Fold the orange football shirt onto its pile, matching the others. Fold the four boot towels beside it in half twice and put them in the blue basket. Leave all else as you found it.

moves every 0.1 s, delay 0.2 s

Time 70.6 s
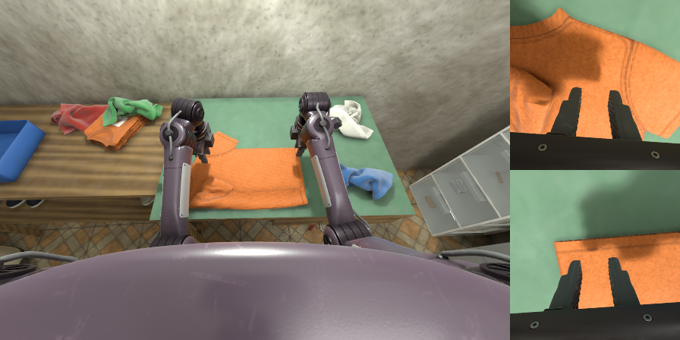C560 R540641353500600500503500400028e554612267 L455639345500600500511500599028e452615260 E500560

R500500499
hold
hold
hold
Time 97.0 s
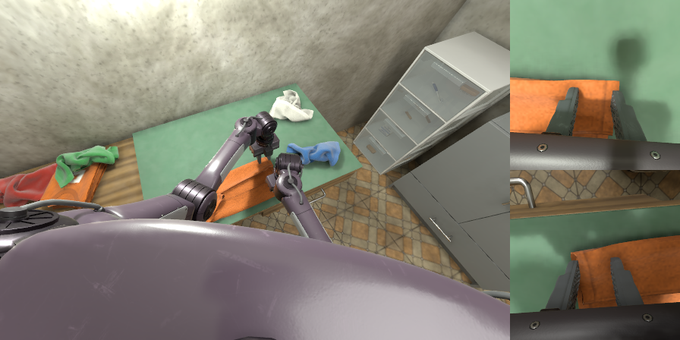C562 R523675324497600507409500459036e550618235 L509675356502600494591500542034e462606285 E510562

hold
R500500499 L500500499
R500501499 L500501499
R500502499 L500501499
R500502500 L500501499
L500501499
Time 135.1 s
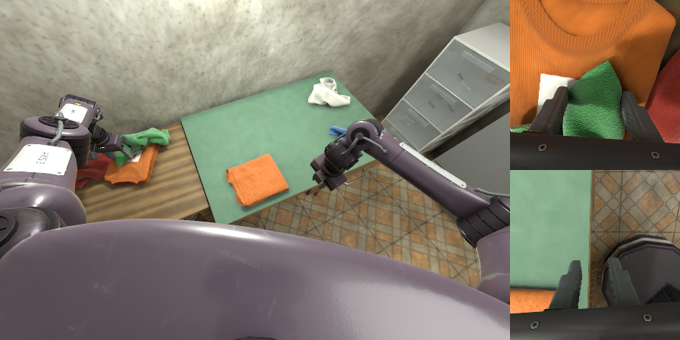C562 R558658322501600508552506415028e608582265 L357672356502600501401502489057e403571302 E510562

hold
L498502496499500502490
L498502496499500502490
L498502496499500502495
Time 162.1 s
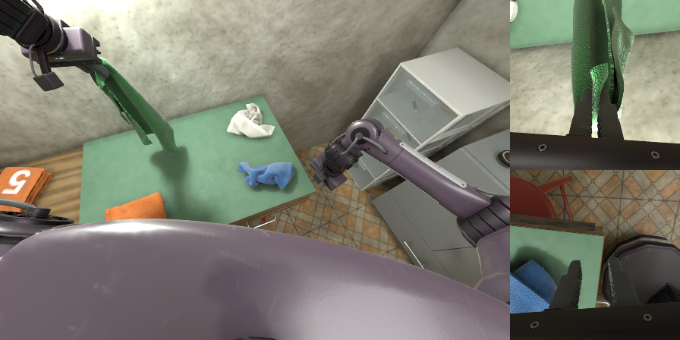C562 R558658322501600508552506415028e609581265 L404574359493587549401499488005e375518258 E510562

hold
hold
hold
hold
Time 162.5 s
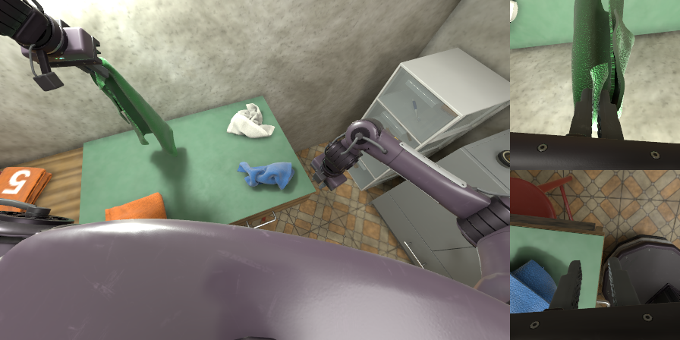C562 R558658322501600508552506415028e609581265 L404574359493587549401499488005e375518258 E510562

hold
hold
hold
hold
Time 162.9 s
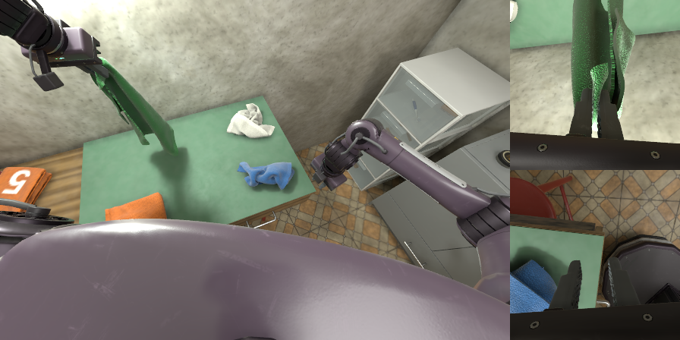C562 R558658322501600508552506415028e609581265 L404574359493587549401499488005e375518258 E510562

hold
hold
L503499508
L506499518502499500500
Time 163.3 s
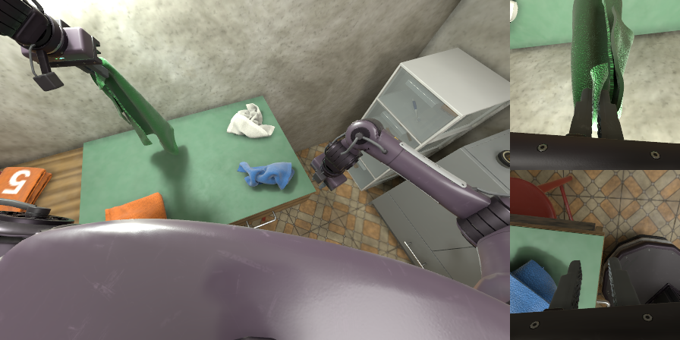C562 R558658322501600508552506415028e609581265 L404574359493587549401499488005e375518258 E510562

L509500524503499500500
L510500526503500501500
L511501526503500501500
L512501524504499500500
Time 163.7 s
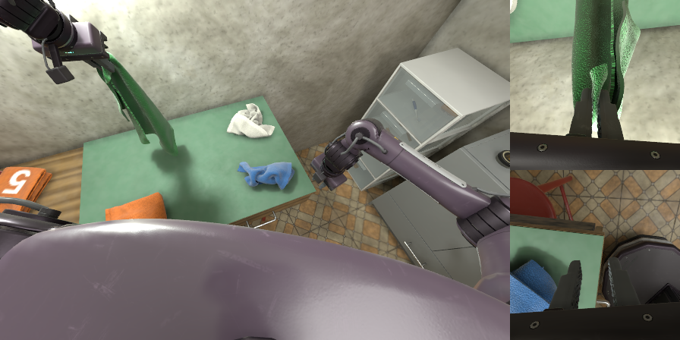C562 R558658322501600508552506415028e609581265 L406574367493586551401500487005e380511266 E510562

L513502521504499500500
L513503517504499500500
L512504511503499500500
L511506505502499500500
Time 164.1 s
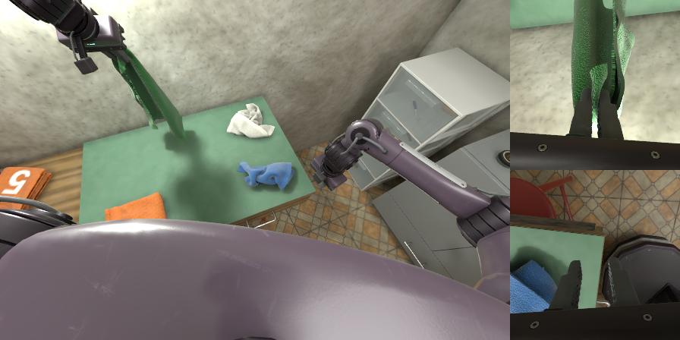C562 R558658322501600508552506415028e609581265 L411576378492583555401499486005e385507274 E510562

L513511500501499500500
L514516496501498500500
L514520493
L514522490500499500500
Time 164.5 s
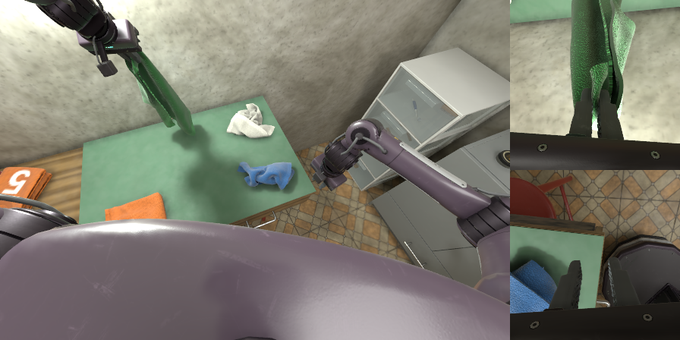C562 R558658322501600508552506415028e609581265 L416580381491582556401500485005e387506278 E510562

L513522486500499500500
L512521484
L511520484500499500500
L509517485500498500500
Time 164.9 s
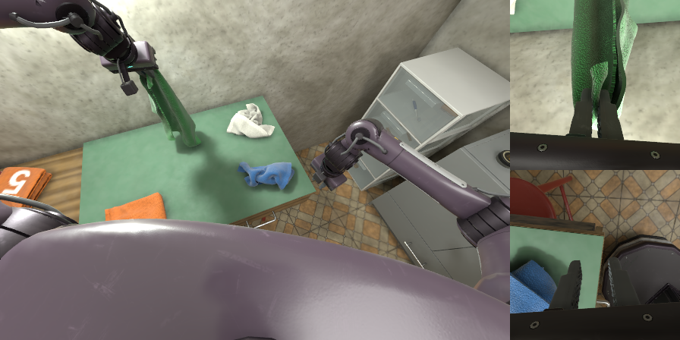C562 R558658322501600508552506415028e609581265 L422590376490582557401500483005e387508279 E510562

L505509490
L502502496
hold
hold
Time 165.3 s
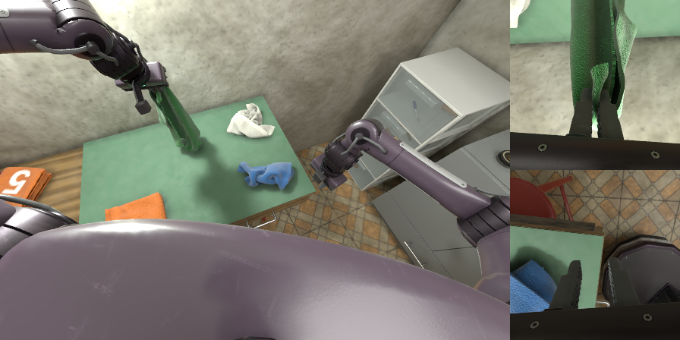C562 R558658322501600508552506415028e609581265 L425596372490582556402500482005e387509281 E510562

hold
hold
L499499499
L499499500
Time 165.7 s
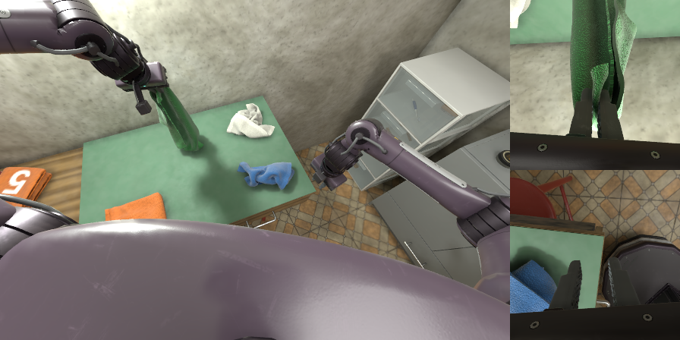C562 R558658322501600508552506415028e609581265 L425596372490582556402500482005e387509281 E510562

hold
hold
hold
hold
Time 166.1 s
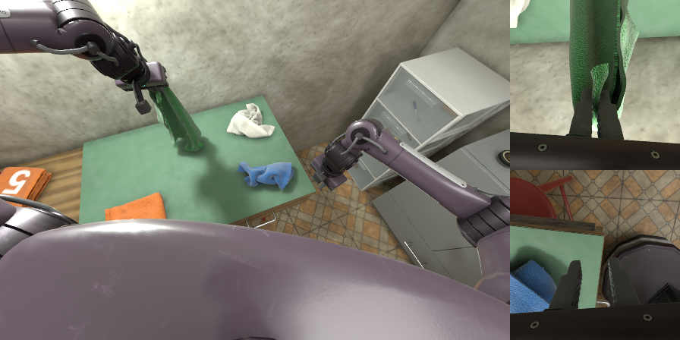C562 R558658322501600508552506415028e609581265 L425597372490582556402500482005e387509281 E510562

hold
hold
hold
Le496510503
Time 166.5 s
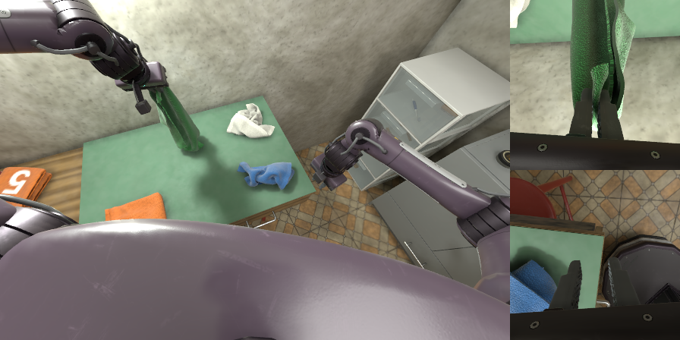C562 R558658322501600508552506415028e609581265 L425597372490582556402500482005e387509281 E510562

Le490521502
Le490524503
Le492523504
Le493521503
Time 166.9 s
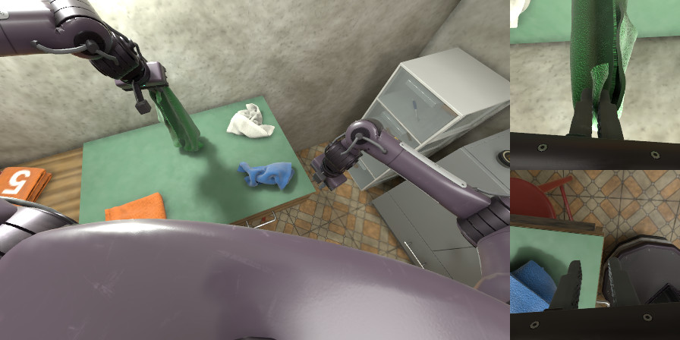C562 R558658322501600508552506415028e609581265 L425596372490582556402500482005e383517281 E510562

Le495519503
Le497517504
Le498515504
Le498514503
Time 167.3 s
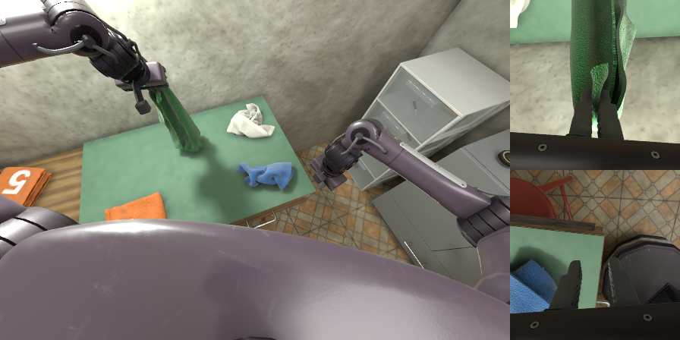C562 R558658322501600508552506415028e609581265 L425597372490582556402500482005e380526281 E510562

Le499513503
L500499498e500510503
Le500506502
hold
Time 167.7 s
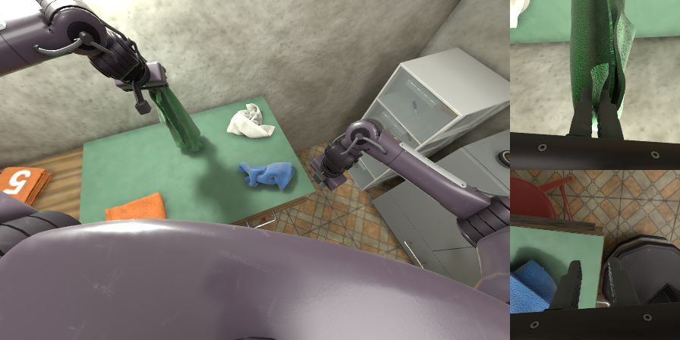C562 R558658322501600508552506415028e609581265 L425597372490582556402500482005e379532281 E510562

hold
hold
hold
hold
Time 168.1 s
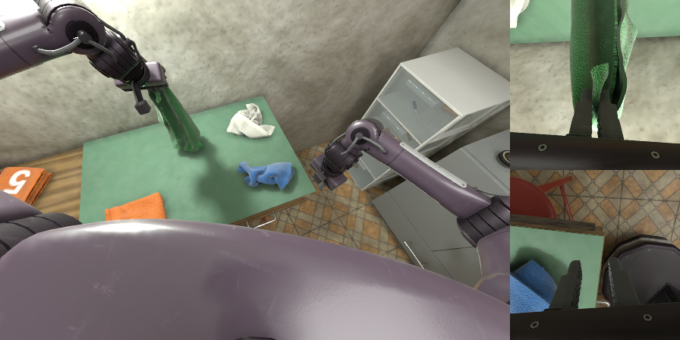C562 R558658322501600508552506415028e609581265 L425597372490582556402500482005e379533281 E510562

hold
hold
hold
hold
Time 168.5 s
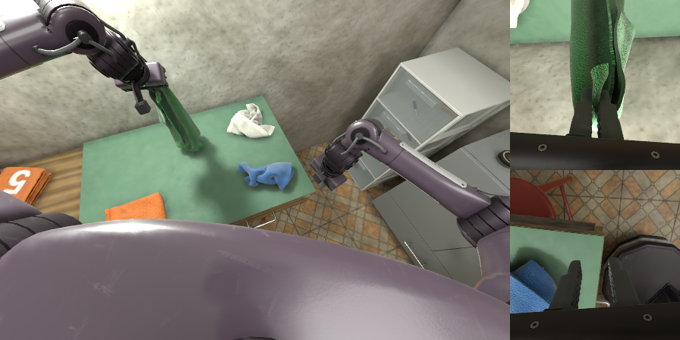C562 R558658322501600508552506415028e609581265 L425597372490582556402500482005e379533281 E510562

hold
hold
hold
hold
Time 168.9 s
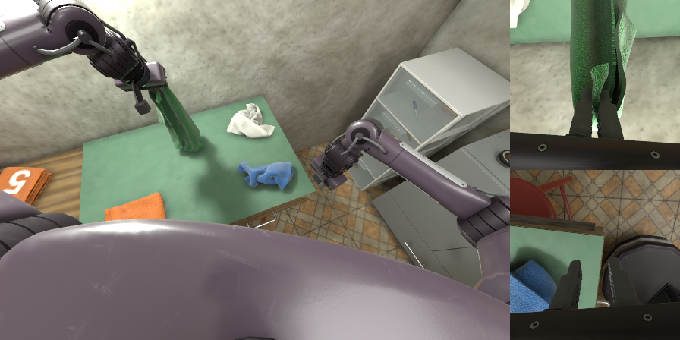C562 R558658322501600508552506415028e609581265 L425597372490582556402500482005e379533281 E510562

hold
hold
hold
hold
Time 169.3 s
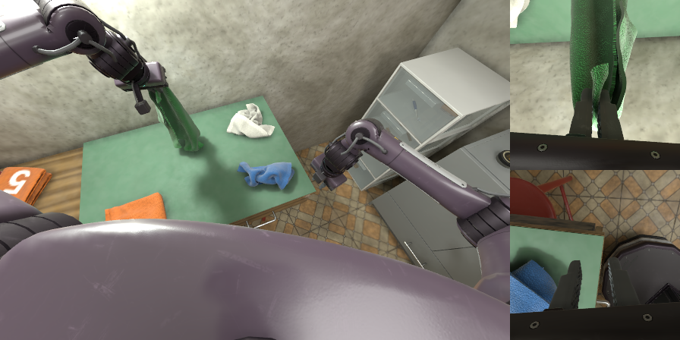C562 R558658322501600508552506415028e609581265 L425597372490582556402500482005e379533281 E510562

hold
hold
hold
hold
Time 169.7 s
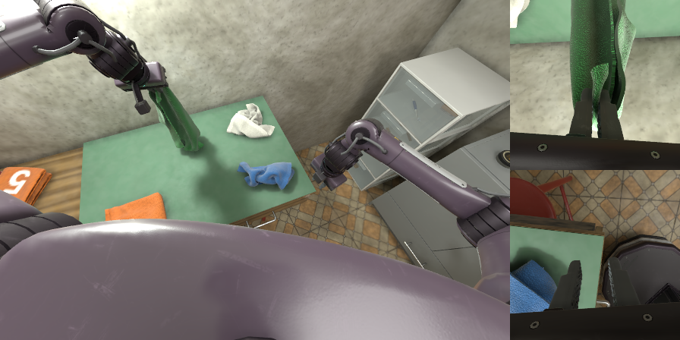C562 R558658322501600508552506415028e609581265 L425597372490582556402500482005e379533281 E510562

hold
hold
hold
hold
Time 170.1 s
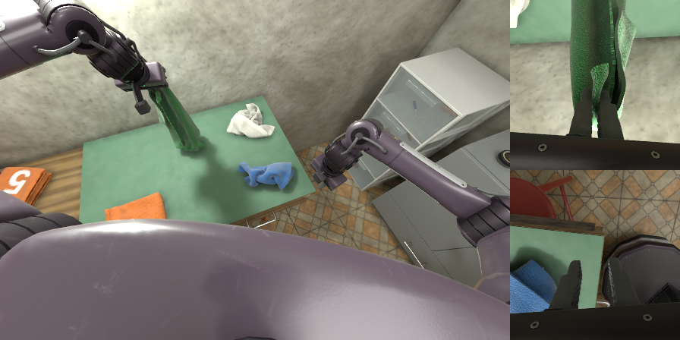C562 R558658322501600508552506415028e609581265 L425597372490582556402500482005e379533281 E510562

hold
hold
hold
hold
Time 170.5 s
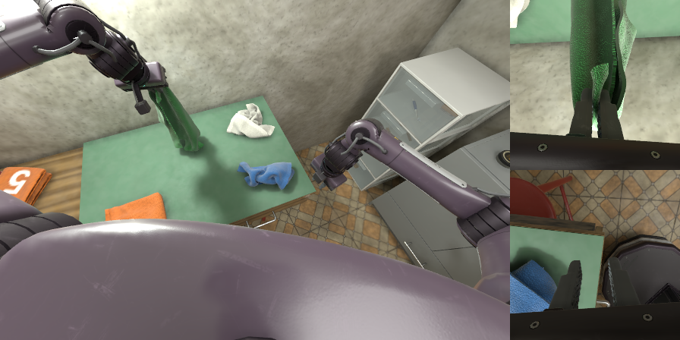C562 R558658322501600508552506415028e609581265 L425597372490582556402500482005e379533281 E510562

L501499499
L503499500 B500500502
L506499501500501500500 B500500505
L508499502 B500499507
L509498503500501500500 B501499509
